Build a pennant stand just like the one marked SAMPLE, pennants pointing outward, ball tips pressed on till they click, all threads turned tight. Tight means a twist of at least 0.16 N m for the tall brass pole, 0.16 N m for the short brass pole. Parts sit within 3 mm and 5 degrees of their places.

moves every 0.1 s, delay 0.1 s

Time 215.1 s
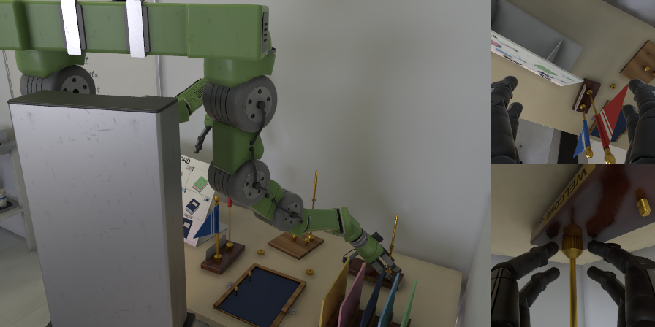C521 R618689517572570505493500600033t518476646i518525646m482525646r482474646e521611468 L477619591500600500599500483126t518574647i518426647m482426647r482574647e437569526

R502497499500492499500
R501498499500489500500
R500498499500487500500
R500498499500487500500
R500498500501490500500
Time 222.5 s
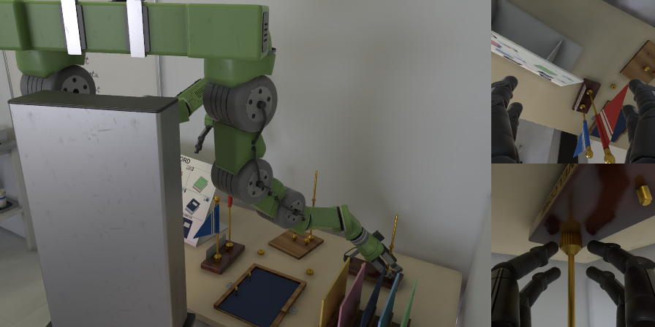C521 R619689517572569502497501600033t518476646i518525646m482524647r482476647e522611469 L477619591500600500599500483126t518574647i518426647m482426647r482574647e437569526

R497500498501483500500
R498499499500483500500
R498499499500487500500
R499499499500491499500
R499499499500495499500
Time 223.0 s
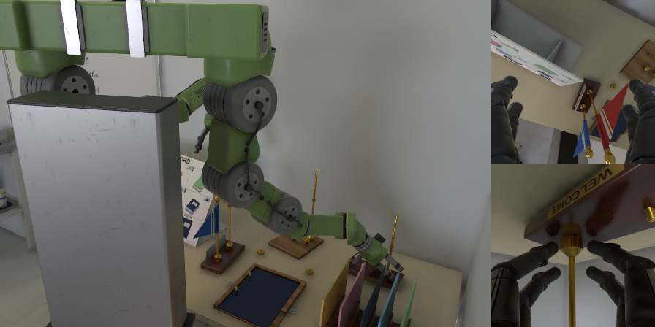C521 R618689517569570521471500596033t518476646i518525646m482524647r482476647e519611463 L477619591500600500599500483126t518574647i518426647m482426647r482574647e437569526

hold
hold
hold
Rt500504500i500496500m500495500r500505500
hold
Rt500504500i500496500m500495500r500505500
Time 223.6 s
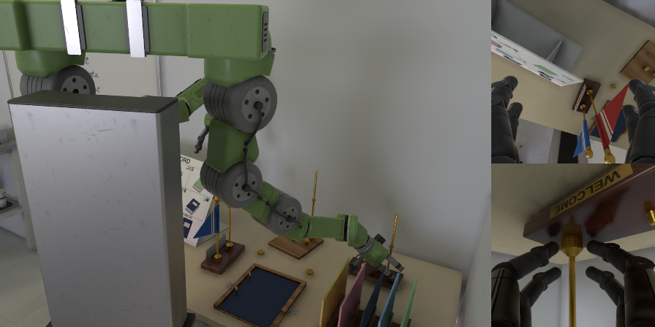C521 R618689517568569524467501594030t518478646i518523646m482522647r482477647e519611462 L477619591500600500599500483126t518574647i518426647m482426647r482574647e437569526

Rt500504500i500496500m500494500r500505500
Rt500504500i500496500m500495500r500505500
Rt500499500i500496500m500494500r500505500
Ri500501500m500494500r500505500
Rm500494500r500505500
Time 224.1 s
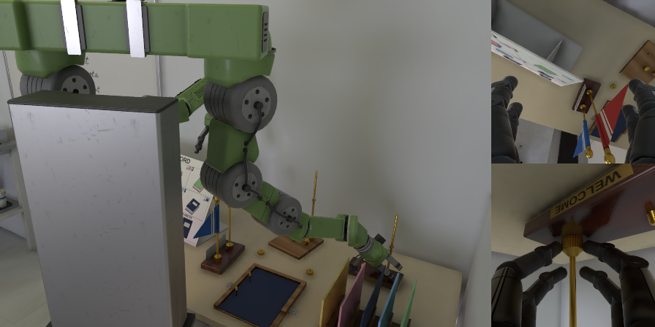C521 R618689517568569524467501594023t518480647i518519647m482515647r482485647e519611462 L477619591500600500599500483126t518574647i518426647m482426647r482574647e437569526

Ri500501500m500494500r500505500
Rm500494500r500506500
Rm500494500r500506500
Rr500506500
Rt500506498i500492497m500492496r500508496
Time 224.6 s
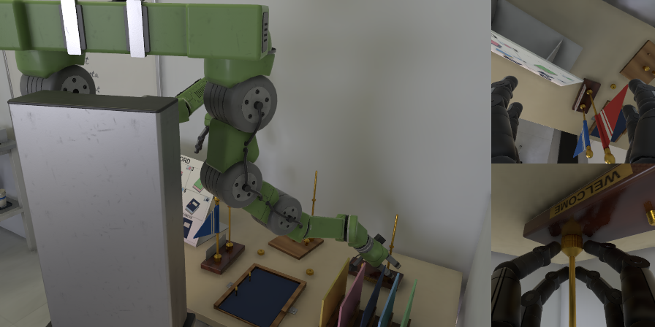C521 R618689517568569524467501594025t518479647i518520647m482506647r482492647e519611462 L477619591500600500599500483126t518574647i518426647m482426647r482574647e437569526

Rt500517494i500477491m500478487r500521488
Rt500499500i500499500m500498499r500503499
Rt500508497i500487496m500485493r500515493
Rt500518492i500474487m500472483r500528483
Rt500526488i500464480m500463474r500537474
hold
Rt500525488i500466481
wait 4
R498498499501501500500
R498498499501504500500
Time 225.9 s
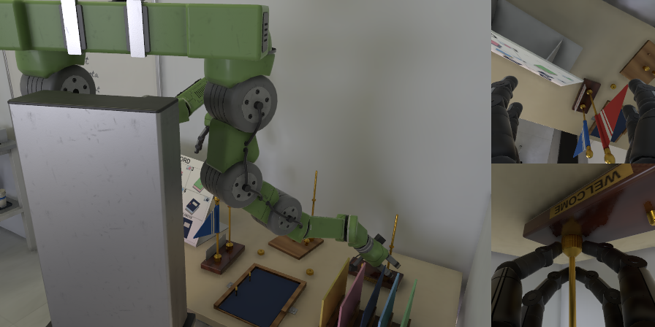C521 R619689517568569524467501594019t518482646i518516645m482504646r482495646e519611462 L477619591500600500599500483126t518574647i518426647m482426647r482574647e437569526

R499498499500507500500
R499498499500509500500
R498498499500510500500
R499498499500510500500
R499498499500510500500
